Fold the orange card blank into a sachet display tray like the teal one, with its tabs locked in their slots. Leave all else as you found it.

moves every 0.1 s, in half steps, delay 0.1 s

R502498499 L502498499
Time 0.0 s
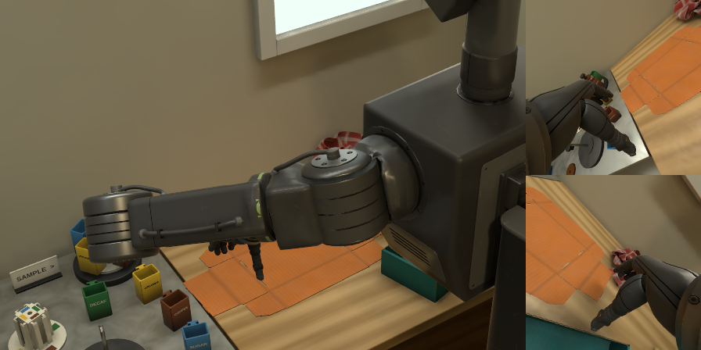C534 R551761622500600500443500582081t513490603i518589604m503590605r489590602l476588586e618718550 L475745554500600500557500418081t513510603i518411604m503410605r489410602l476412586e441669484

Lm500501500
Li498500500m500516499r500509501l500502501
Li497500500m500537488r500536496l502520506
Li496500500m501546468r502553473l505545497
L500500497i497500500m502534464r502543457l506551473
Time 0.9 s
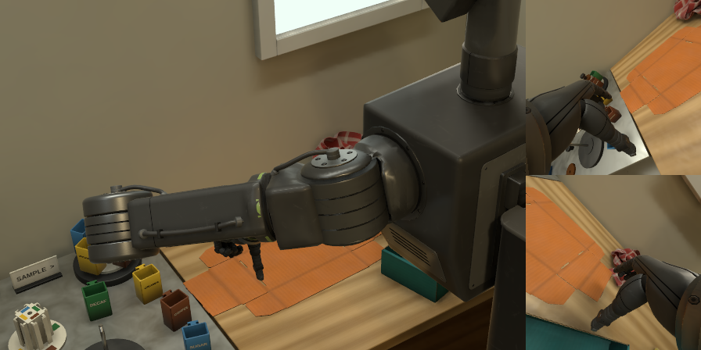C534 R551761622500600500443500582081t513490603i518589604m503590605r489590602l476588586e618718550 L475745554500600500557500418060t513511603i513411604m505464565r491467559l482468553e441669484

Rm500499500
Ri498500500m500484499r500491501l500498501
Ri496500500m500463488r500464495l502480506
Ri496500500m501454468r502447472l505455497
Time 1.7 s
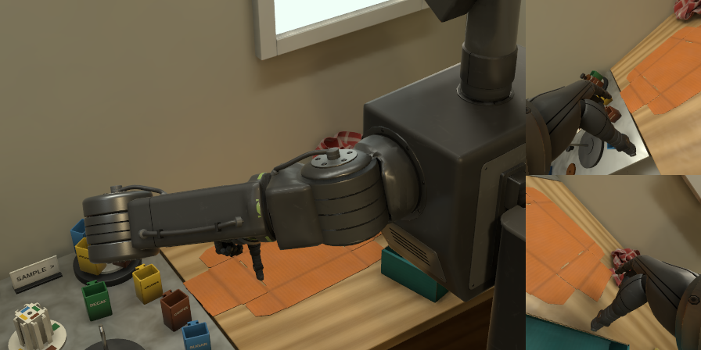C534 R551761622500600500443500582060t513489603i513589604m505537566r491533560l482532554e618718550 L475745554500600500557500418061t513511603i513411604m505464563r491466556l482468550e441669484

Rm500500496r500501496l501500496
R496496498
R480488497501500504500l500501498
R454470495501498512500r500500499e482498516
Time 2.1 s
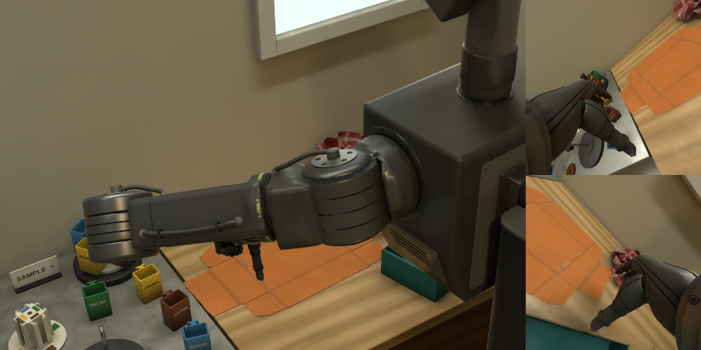C534 R551761622500600500443500582061t513489603i513589604m505537563r492534556l482532551e618718550 L475745554500600500557500418061t513511603i513411604m505464563r491466556l482468550e441669484

R420446494500496520500e472494529
R383420489501492527500e460490543
R353392479498490534500e444486555
R328364463498486540500e434478566
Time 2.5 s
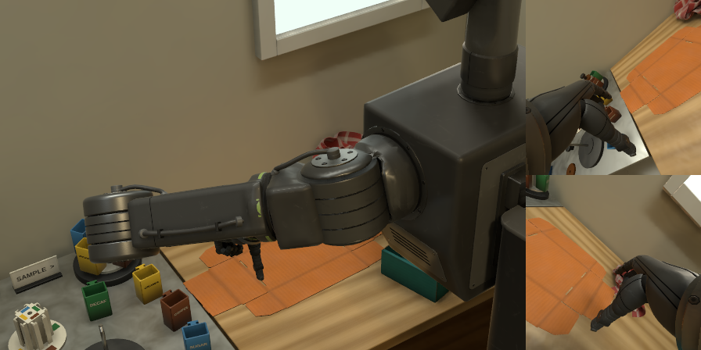C534 R535751621488599500441493581061t513489603i513589604m505537563r492534556l482533550e614717554 L475745554500600500557500418061t513511603i513411604m505464563r491466556l482468550e441669484

R315338443496482544500e425468576
R310318417494476545500e417454582
R315302390491472545500e409440588
R329296359489466541500e405422590
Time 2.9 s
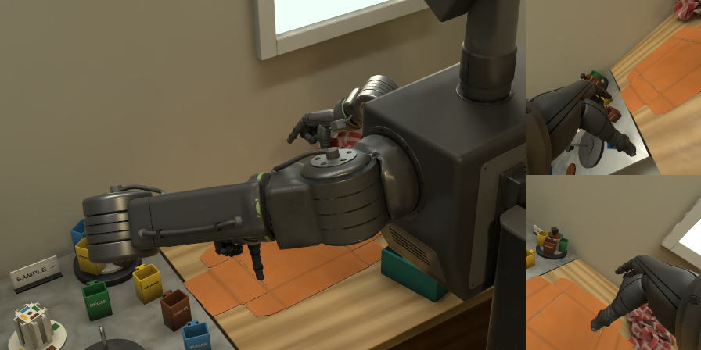C534 R503724611465593496436479574061t513489603i513589604m505537563r492534556l482533550e602713566 L475745554500600500557500418061t513511603i513411604m505464563r491466556l482468550e441669484

R351300332490462536500e404406592
R382316311490460526500e406386588
R415344298491460515500e411370581
R450378297494462502500e416354572
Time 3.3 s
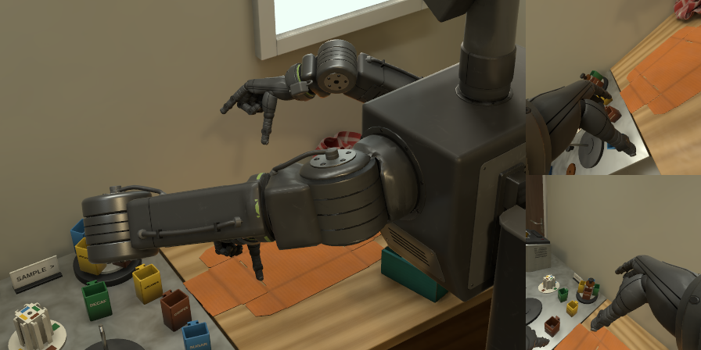C534 R475687579450584480425470559061t513489603i513589604m505537563r492534556l482533550e581692585 L475745554500600500557500418061t513511603i513411604m505464563r491466556l482468550e441669484

R484418308497468492500e428340560
R512458332501476482500e438330548
R535494365505486474500e449322532
R554522406510498467500e465324520
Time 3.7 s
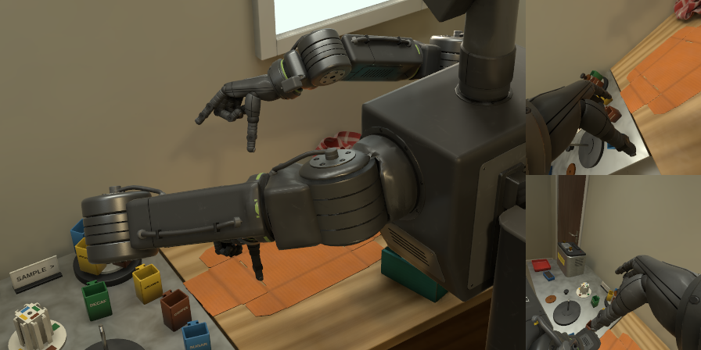C534 R473677551458587473416474548061t513489603i513589604m505537563r492534556l482533550e572672593 L475745553500600500557500418061t513511603i513411604m505464563r491466556l482468550e441669484

R565538450516510465500e475322504
R573546490519520465500e488326491
R578546526523528467500e497336480
R579538553522536470500e505350471
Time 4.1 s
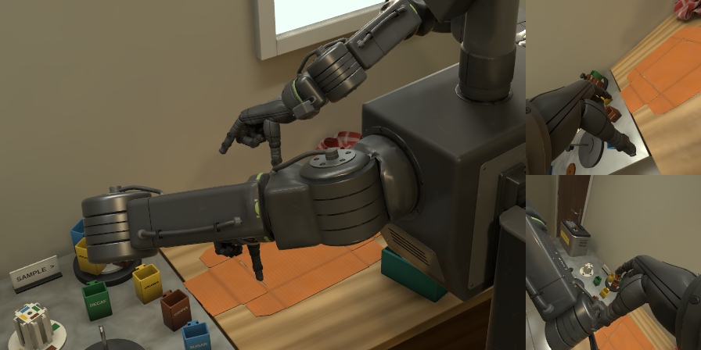C534 R485685544476596485416487553061t513489603i513589604m505537563r492534556l482533550e566636594 L475745553500600500557500418061t513511603i513411604m505464563r491466556l482468550e441669484

R579526573525542476500e512362463
R576516583524544482500e515378458
R572504584523544487500e518396458
R564496577521540491500e517414459
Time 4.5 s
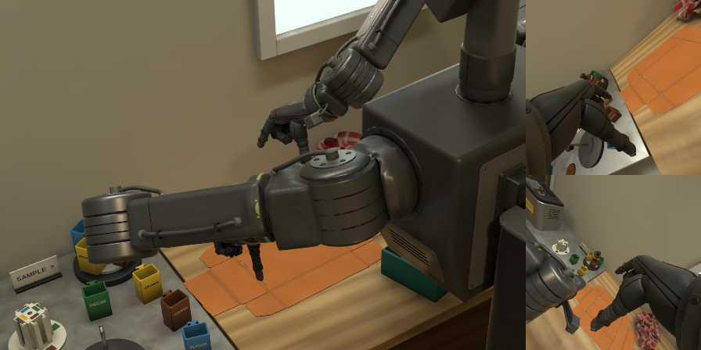C534 R497689555485599501428489568061t513489603i513589604m505537563r492534556l482533550e568619589 L475745553500600500557500418061t513511603i513411604m505464563r491466556l482468550e441669484

R554492567518534494500e514432466
R543490553515526496500e511448471
R530490535509518498500e507466480
R517494519e505480486
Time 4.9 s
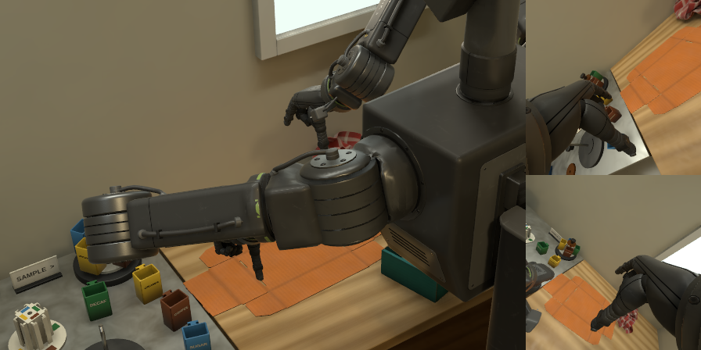C534 R506688567490599513442483580061t513489603i513589604m505537563r492534556l482533550e571604582 L475745553500600500557500418061t513511603i513411604m505464563r491466556l482468550e441669484

Re501494494
R504498502502502499500
hold
hold
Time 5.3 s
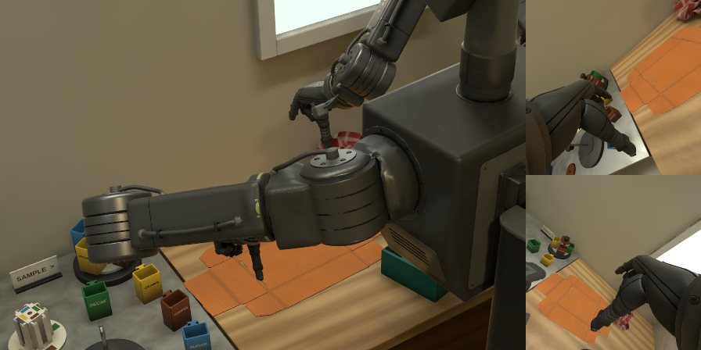C534 R507688569490599514444483581061t513489603i513589604m505537563r492534556l482533550e572603582 L475745553500600500557500418061t513511603i513411604m505464563r491466556l482468550e441669484

R503500498
hold
Rt500503501i500498501 L502492503500504500500t500497501i500502501
Rt500508502i500492502m500500499r500500499l500500499 L501468517500522500500t500492502i500508502m500500499r500500499l500499499
Rt500502501i500498501m501500500r500499500l501500500 L500440533500540500500t500498501i500502501l500499500
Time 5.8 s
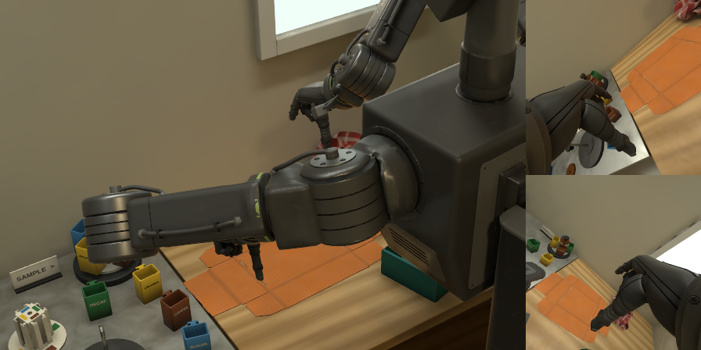C534 R507688568490598514444483581060t513490603i513588604m505537563r492534556l482533550e571603581 L475744554500600500556500417060t513510603i513411604m505464563r491466556l482468550e441669484

Rt500503501i500497501m501500500r500499500 L500422543501554502500t500497501i500503501
Rt500509502i500493501m500500499r500500499l500500499 L498416547500558500500t500491502i500507501m500500499r500500499l500500499e487424503
R504498499t500503500i500500499m499500500r500501500l499500500 L498414547500560500500t500497500i499500500m501500500r500500501l500501500
Rt500502500i499500500l500500501 L497414548500560500500t500498500i499500500r500500501
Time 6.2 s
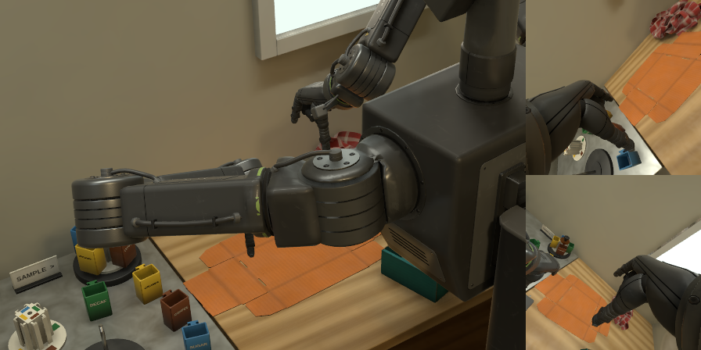C534 R507688568490598514444483581046t513499606i513578607m506537562r492533555l482533549e571603581 L475732561500600499528499404046t513501606i513421607m505464562r492466555l482467549e438656484

Rt500511500i500490501m500500499r500500499l500500499 L499414548500560500500t500489501i500510501m500500499r500500499l500500499
R503498498t500499498i500497495m500500501r500500501l501500500 L499414548502560499500t500501498i500501498m500500501r500500499l501500500
Rt500500494i500501496m500500501 L499414548502560499500t500501495i500498497r500500501
Rt500498493i500504493m500500501r500500501l500500501 L498412550502560499500t500503493i500496493m500500501r500500501l500500501
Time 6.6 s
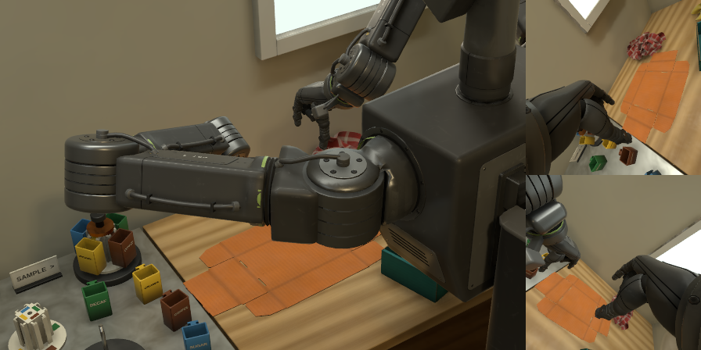C534 R507688568490598514444483581037t513504605i513572606m505537562r492534555l482533549e572603581 L474719568500600499497499400038t513496606i513426607m505464562r492466555l482467549e438646485

Rt500502494i500499494 L498412550501558502500t499498493i500502493
R504498499t500504494i500496494 L499412551501560502500t499496493i500503494
Rt500504493i500496494 L501412550500560500500t500495493i500504494
Rt500504494i500496494 L501414547502562499500t500495494i500504494
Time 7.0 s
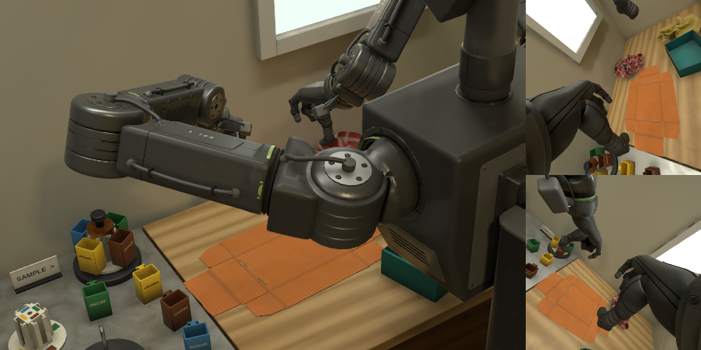C534 R507688568490598514444483581038t513504597i513574598m505536563r492534556l482533550e571603581 L473704577499600499463499407039t512496597i513425599m505464563r492466556l482467550e440636490

R503500498t500504496i500496496 L503414546500562497500t500495496i500504495
Rt500504499i500497499 L502420542502558499500i500504497e524508557
Rt500508499i501492498m500500498r500500498l500500498 L504444528502540499500t500495499i500505500m500500499r500500499l500500499e520502545
Rt500501499i500499499m500500499r500500499l501500500 Lt500499499i500502499m500499500r500500499l501500500e512496526
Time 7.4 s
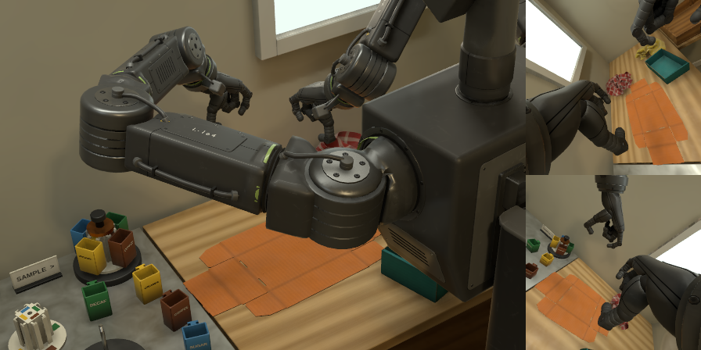C534 R507688568490598514444483581030t513510591i513569592m505536563r492534556l482533550e571603581 L472690586499600500433499426030t513490591i513430592m505464563r492466556l482467550e443638497

Rt500506498i501495498l501500500 Lr500499500
R503498498t500498499i500503500m500500501r500500501l500500501 Lr500500501
L502498499500500500500
Lm500501500
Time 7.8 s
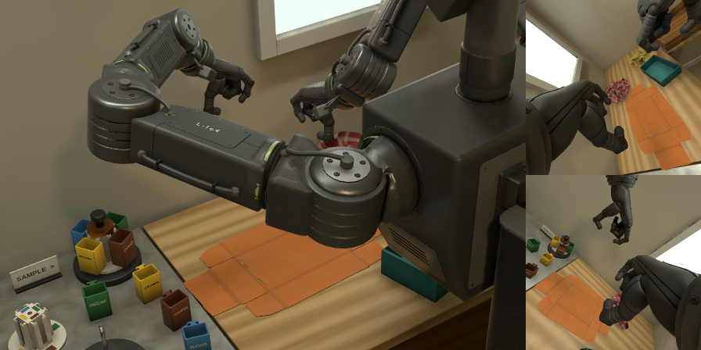C534 R507688568490598514444483581023t513515590i514564590m505536562r492534555l482533550e571603581 L473686587500600500426500432028t513489590i513433591m505463563r492466556l483467550e445637500

hold
hold
L503500498
L505500496
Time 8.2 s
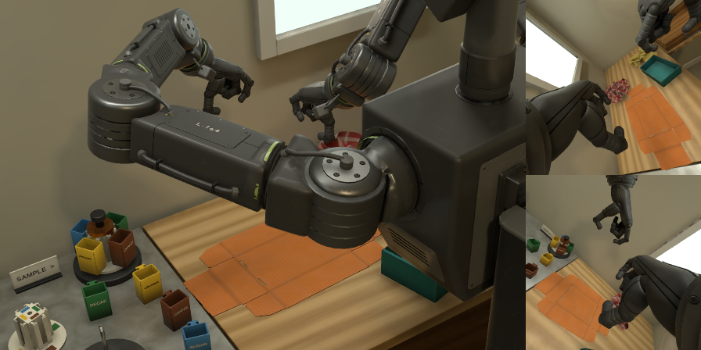C534 R507688568490599514444483581028t513512590i513567591m505537562r492534556l482533550e572603581 L473686588500600500426500432028t513489590i513432591m505464563r492466556l483467550e445637500

R505498496 L505498494
hold
R505498496 L505498496
hold
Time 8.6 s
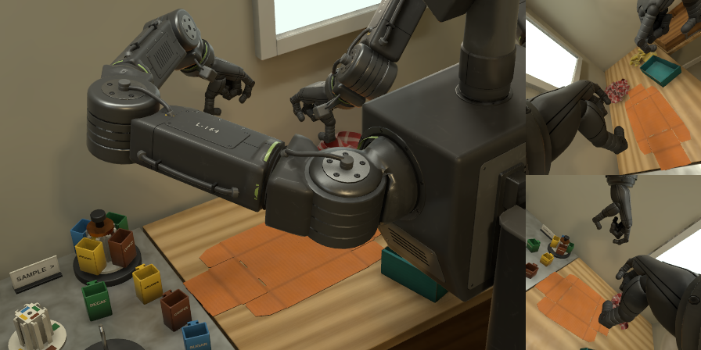C534 R508688568490598514444483581028t513512590i513567591m505537562r492534556l482533550e572603581 L473686587500600500426500432028t513489590i513432591m505464563r492466556l483467550e444637500

hold
hold
B504496499
B512486497
B522475494
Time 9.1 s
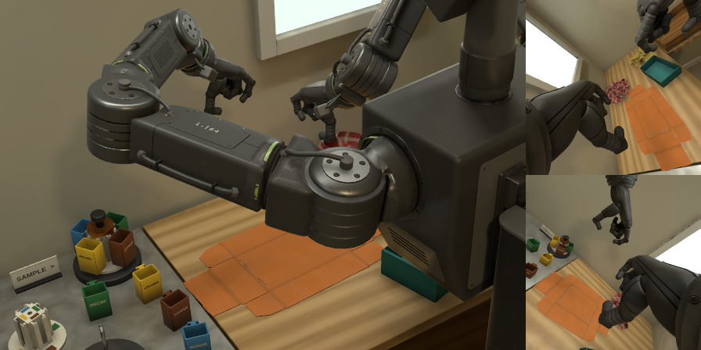C534 R508687570491598515444482581028t513512590i513567591m505537562r492534556l482533550e573603585 L474686589500600501426501433028t513489590i513432591m505464563r492466556l483467550e445637504

B527469493
B526471493
B518479495
hold
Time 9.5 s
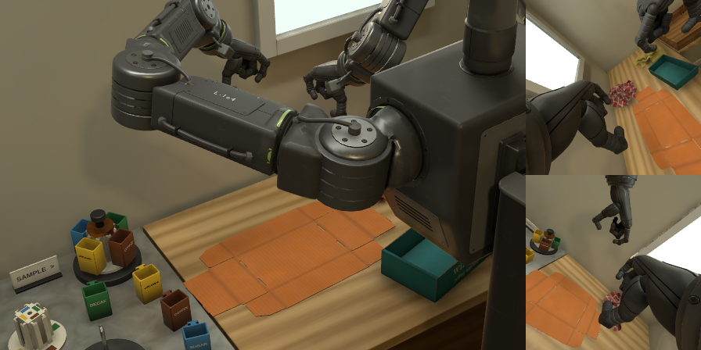C534 R515688589490599514446483583028t513512590i513568591m505537562r492534556l482533550e579603598 L481687609500600499425499434028t513489590i513432591m505464563r492466556l483467550e449637519

hold
hold
hold
hold
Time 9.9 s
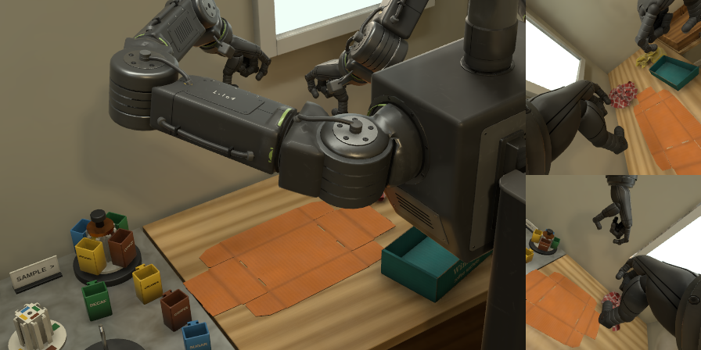C534 R514687585491598516446482582028t513512590i513568591m505537562r492534556l482533550e579603599 L480686605500600501425501434028t513489590i513432591m505464563r492466556l483467550e449637520

hold
hold
hold
hold
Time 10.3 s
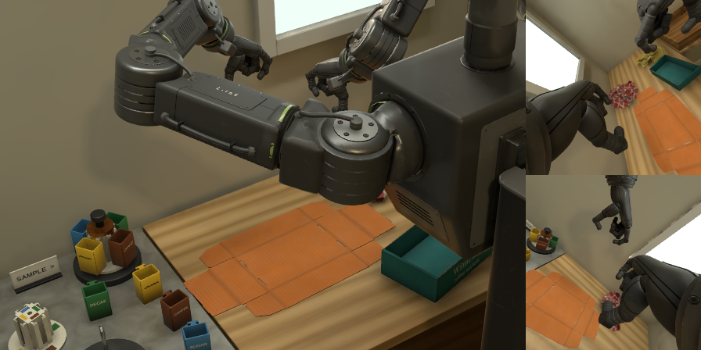C534 R515688590491599514446483583028t513512590i513568591m505537562r492534556l482533550e579603600 L481687609500600499425500434028t513489590i513432591m505464563r492466556l483467550e450637522

hold
hold
hold
hold
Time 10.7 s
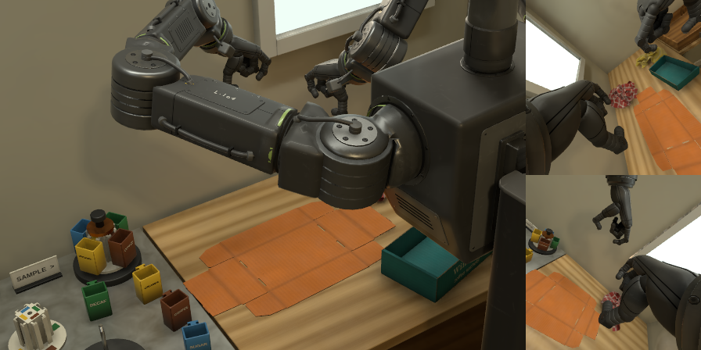C534 R514687587491598515446483582028t513512590i513568591m505537562r492534556l482533550e579603600 L480686607500600500425500434028t513489590i513432591m505464563r492466556l483467550e450637521

R504502502 L504502502
R503508498e500510500 L503506498e501510502
R504516495e500520500 L502516493e501520502
R502528496e501532502 L502526496e502532503
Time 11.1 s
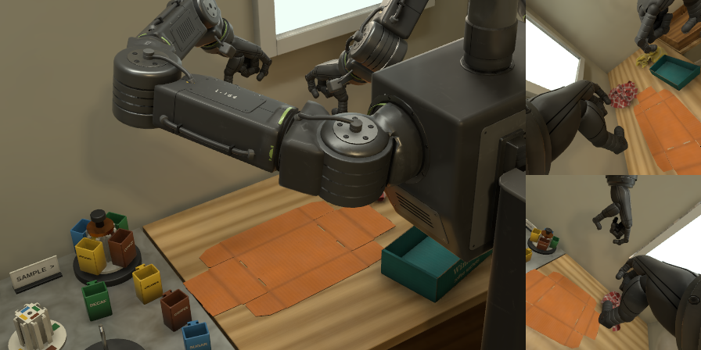C534 R515689588491598515446483582028t513512590i513568591m505537562r492534556l482533550e579604600 L481688608500600500425500434028t513489590i513432591m505464563r492466556l483467550e450638521

R502538499e501542502 L502538499e501542504
R503548500e500550503 L503548500e501552504
R503556500e495556504 L503558500e501556504
R503560498e494558505 L503558498e500556503
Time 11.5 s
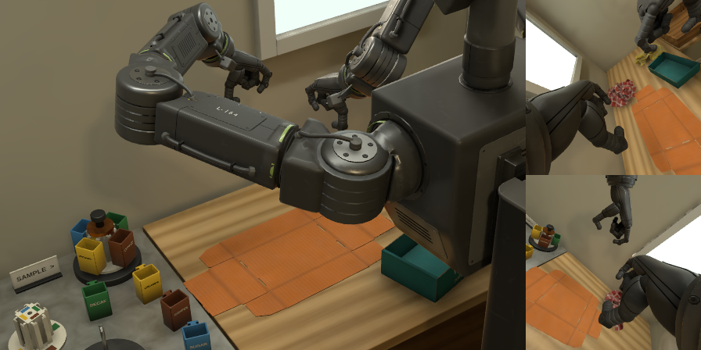C534 R515697588491599515446483582028t513512590i513568591m505537562r492534556l482533550e579612600 L481696608500600500425500434028t513489590i513432591m505464563r492466556l483467550e450646521

R503556498e495556504 L503554498e500554503
R503550498e498554501 L502550496e502552503
R502548499e501552502 L503548498e502552503
R502550499e501554502 L503550498e502554503
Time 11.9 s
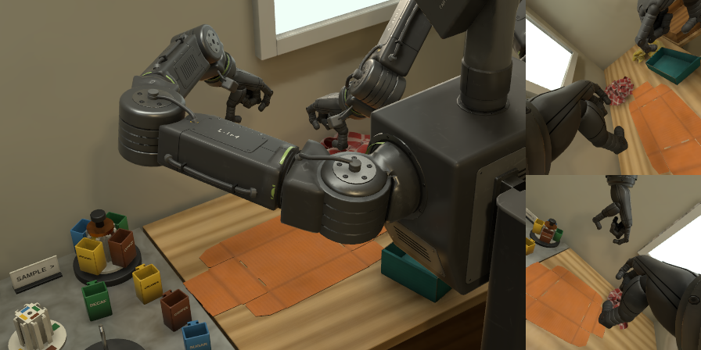C534 R515705588491599515446483582028t513512590i513568591m505537562r492534556l482533550e578619600 L481704608500600500425500434028t513489590i513432591m505464563r492466556l483467550e450653521

R502552499e501554502 L503552500e501556504
R502554499e500556503 L502554499e501556504
R502550499e501554502 L502550499e502554503
R503552498e501554502 L503552498e502556503
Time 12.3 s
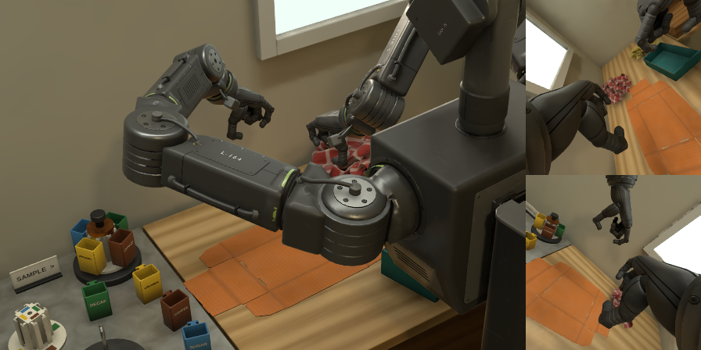C534 R515715588491599514446483582028t513512590i513568591m505537562r492534556l482533550e578628600 L481714608500600500425500434028t513489590i513432591m505464563r492466556l483467550e450662521

R503550498e503554500 L503550498e502556503
R503552498e501556502 L503552498e502558503
R502554499e500556503 L502554499e502558503
R503554500e500554503 L502552499e501556504
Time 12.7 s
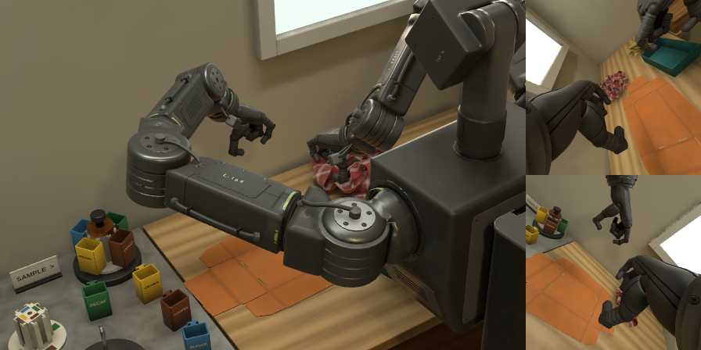C534 R515725588491598515446483582028t513512590i513568591m505537562r492534556l482533550e578640600 L481724608500600500425500434028t513489590i513432591m505464563r492466556l483467550e450674521

R503550500e501552502 L502550499e502552503
R502548499e503550500 L503546498e502550503
R503548498e503554500 L503548498e502554503
R503554498e498558501 L503554498e501558504
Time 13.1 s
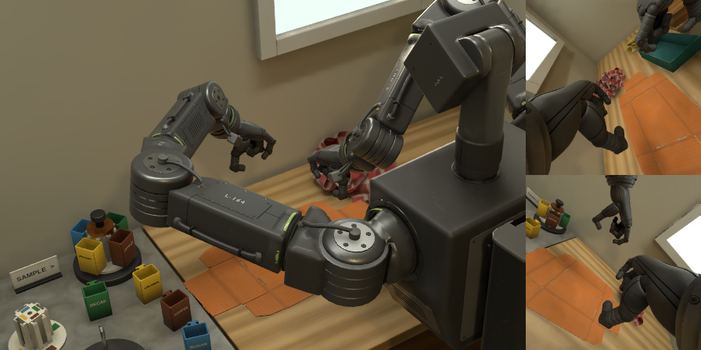C534 R515734588491598515446483582028t513512590i513568591m505537562r492534556l482533550e578648600 L481733608500600500425500434028t513489590i513432591m505464563r492466556l483467550e450682521

R502552499e500556503 L502552499e501556504
R502552499e498554501 L502552499e501554504
R502550499e500552500 L502548499e502552503
R502550499e500554500 L503550498e502554503
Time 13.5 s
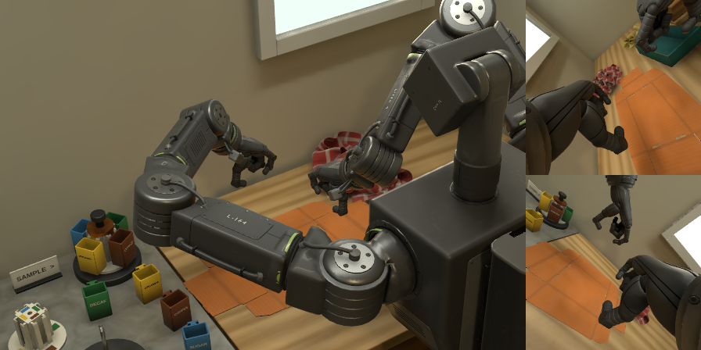C534 R515742588491599515446483582028t513512590i513568591m505537562r492534556l482533550e578655600 L481741608500600500425500434028t513489590i513432591m505464563r492466556l483467550e450689521

R502550499e501554502 L503550498e502554503
R502552499e501554502 L502552499e502556503
R502552499e501556502 L502552499e502556503
R502552499e501556502 L503552500e502556503
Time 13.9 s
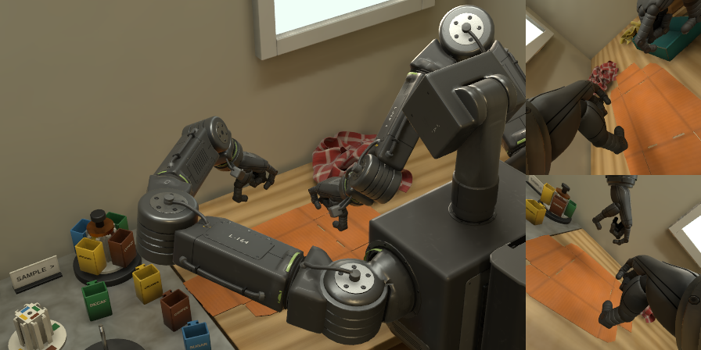C534 R515751588491598515446483582028t513512590i513568591m505537562r492534556l482533550e578664600 L481750608500600500425500434028t513489590i513432591m505464563r492466556l483467550e450698521

R502548499e503552500 L503548500e502554503
R504540499e507546500 L502540499e502550503
R504530499e506536498 L502530499e501538502
R503520498e504524499 L502520499e501526502
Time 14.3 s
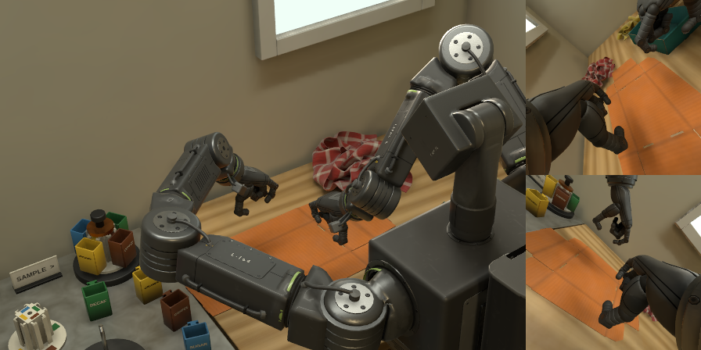C534 R515759588491598515446483582028t513512590i513568591m505537562r492534556l482533550e578673600 L481758608500600500425500434028t513489590i513432591m505464563r492466556l483467550e450707521

R502510499
hold
hold
hold
R498510497 L500542500t500498500i500502500
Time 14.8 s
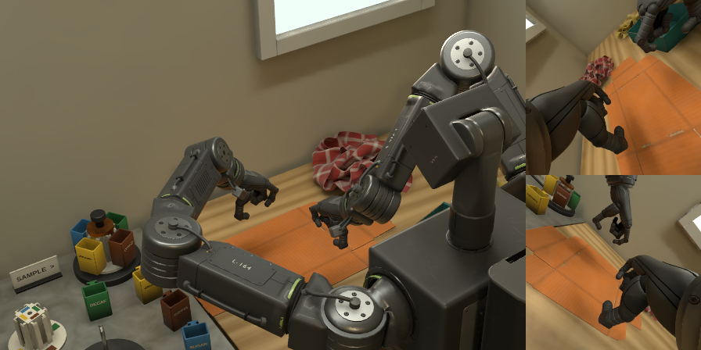C534 R515761588491598515446483582028t513512590i513568591m505537562r492534556l482533550e579676600 L481760608500600500425500434028t513489590i513432591m505464563r492466556l483467550e450710521

R500518497 L497584500t500496500i500504500m500500499r500500499l500500499
R524526515 L497608500t500499500i500502500m500499500l499500500
R547530532 L497608500t501496500i501505500e502554509
R537530525 L500596500e506546511
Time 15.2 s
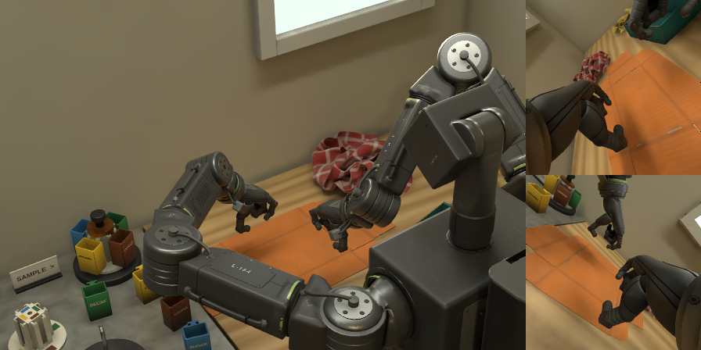C534 R516764589491599515446483582028t513512590i513568591m505537562r492534556l482533550e580678602 L480773608500600500425500434024t513486590i513435591m505463562r492466555l482467550e450719522

R503530500 L502584499l501500500e507540512
R452528467 L500570497t501498500i500501500
R416530443e399532467 L498560497
R420542445e402540464 L498548497t500499499i500504499m500501499
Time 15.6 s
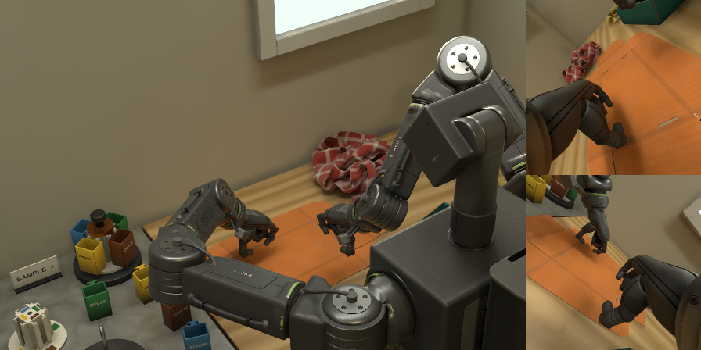C534 R515769589491599515446483582028t513512590i513568591m505537562r492534556l482533550e572683601 L480787608500600500425500434019t514483590i514439591m505463563r492466555l482467550e451725524

R445558461e420550475 L500536497t500495499i501508498m500500497r500500498l500500498
R473582481e438570495 L504522499t500500501i500499500m500501500r500500501l500499500
R491600492e457598516 L504516499t500501501m500500501r500500501l500500501
R498580497e475586520 Li499494502l500500501
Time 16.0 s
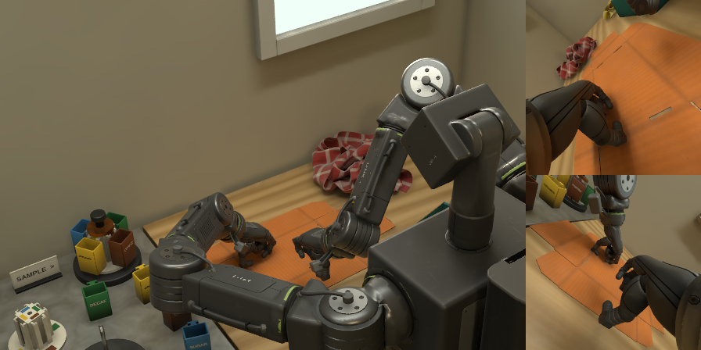C534 R505778582491599515446483583028t513512590i513568591m505537562r492534556l482533550e562689598 L479792608500600500425500434014t514481589i515444590m505463561r492466554l482467549e451727524

R500546500 L503516500i499494503
hold
Lt501502503i499493504
Li498492504
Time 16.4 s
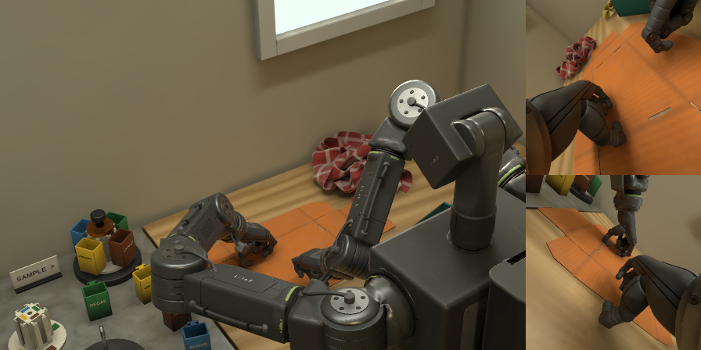C534 R505788582491598515446483582028t513512590i513568591m505537562r492534556l482533550e558700600 L479792608500600501425500434016t513481589i515442589m505463562r492466556l482467550e451727524

hold
Lt501502503i498491504
Li498491504
R499500506 Lt501503503i498490504
Lt501503504
Li498490505
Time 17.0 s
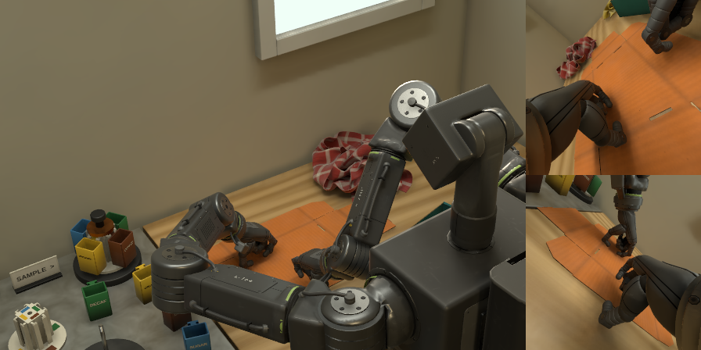C534 R505788582491598515446483582028t513512590i513568591m505537562r492534556l482533550e559700601 L479792608500600501425500434017t514481590i514441590m505463562r492466556l482467550e451727524

Li498490505
hold
Li498490504
hold
R500506503 L503520500t501504503
R499518506 L503522500i497489504
R497526510 L503524500
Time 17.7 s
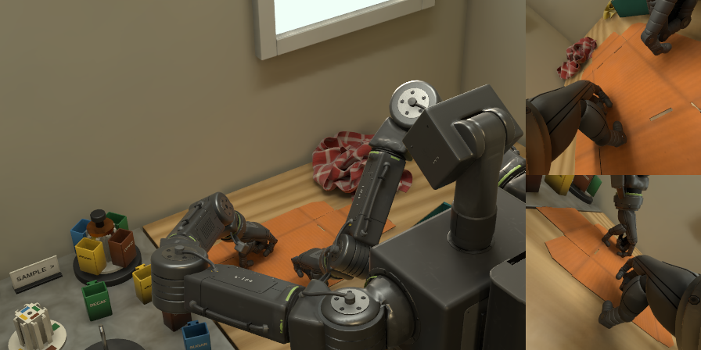C534 R505788582491598515446483582028t513512590i513568591m505537562r492534556l482533550e559700601 L479792608500600501425500434017t514481590i514440591m505463562r492466556l482467550e451727524

R494522512 Li497489505
R492512516
R489506521t500499500 L503526500i497488505
R489506521
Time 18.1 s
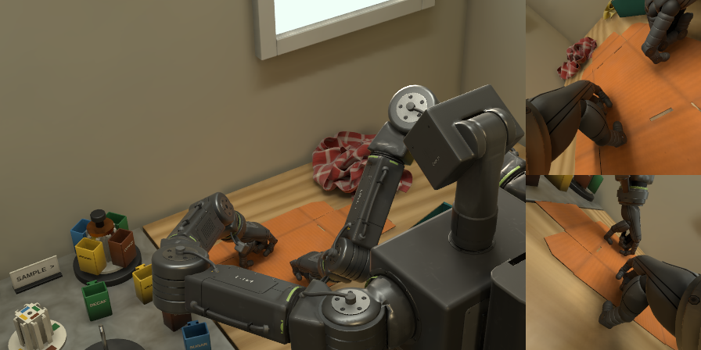C534 R504791584491599514446483582028t513512590i513568591m505537562r492534556l482533550e558703601 L479792608500600501425501434017t514482590i514440591m505463562r492466556l482467550e451728525

R491506517
R494506515 Lt501504504
R495504514 Li497487505
R494500512 Lt502505504
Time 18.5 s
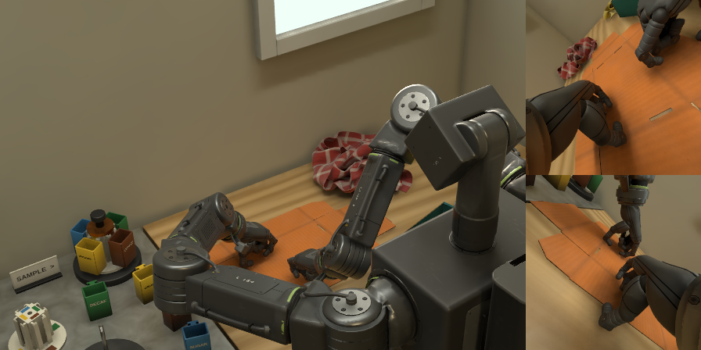C534 R503791585491599514446483582030t513509591i513568591m505537562r492534556l482533550e559703602 L479792608500600501425501434017t514481590i514440591m505463562r492466556l482467550e451728525

R494492512t500503500 L503526500
R494482512t500504499e506480498
R494472515t500506499e508474497
R489466519t500507498
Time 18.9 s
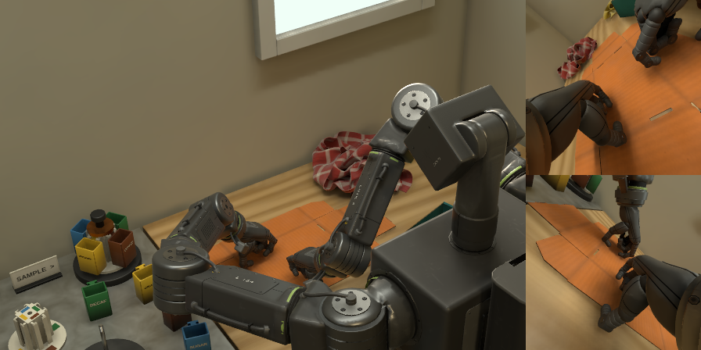C534 R502790586491599514446483582032t513507592i513568591m505537562r492534556l482533550e560702602 L479792608500600501425501434017t514481590i514440591m505463562r492466556l482467550e451728525

R484464525t500508497
R484468528 Lt502506503i497487505
R485474527t501509496
R498488514t501510495
